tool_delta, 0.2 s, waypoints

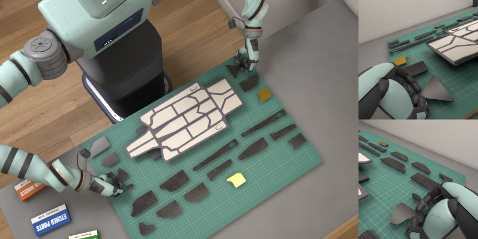R -194 998 77, 37 87 34, 70 -2 -71, 5, tips 15 26 90, 15 50 92, 6 36 59. L 215 998 475, -41 87 -28, -52 2 85, 4, tips 15 -27 90, 15 -50 92, 5 -37 60. Base. Camera 1016, 0 96 27, 100 0 0

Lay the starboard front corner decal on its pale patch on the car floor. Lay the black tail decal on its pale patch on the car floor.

R506500492501500499495t500504499i500496498m500500498 L505500492500500500496t500497499i501505498m500500497 B500500500
